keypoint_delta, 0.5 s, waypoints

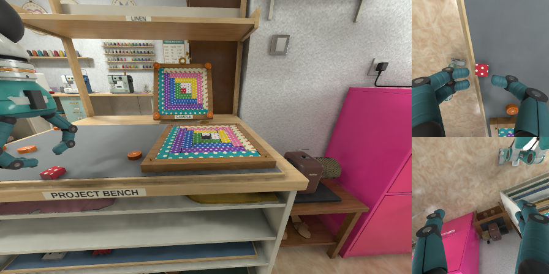R 458 -138 -35, 0 100 0, -95 0 30, 126, tips 0 -75 146, 12 74 147, -12 74 147. L -322 145 238, -1 100 -4, 14 4 99, 34, tips 0 26 129, 12 -25 131, -12 -25 131. Base. Head 18 22. Camera 197, 0 37 93, 100 0 0

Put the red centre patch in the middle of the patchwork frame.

R500500501i500500500 L500531502502500504501500495t500500500i500500500m500500500 B500500500
